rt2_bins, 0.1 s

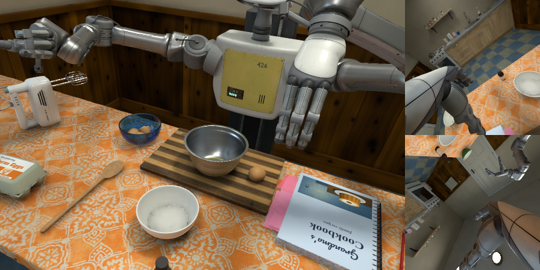R 740 -362 397, 98 4 22, -5 100 3, 73, tips 9 -10 133, 17 112 134, 7 47 80, -11 44 71. L 627 204 339, 0 0 -100, -100 0 0, 104, tips 9 10 133, 25 -112 135, 6 -113 135, -11 -113 131. Camera 1087 225 579, -77 -32 -55, -42 91 6

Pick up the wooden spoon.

0 129 127 97 155 167 129 74 128 128 128 128 128 128 128 128 128 128 128 128 128 128 128 128 128 128 0 128 128 128 128 128 128 128 128 128 128 128 128
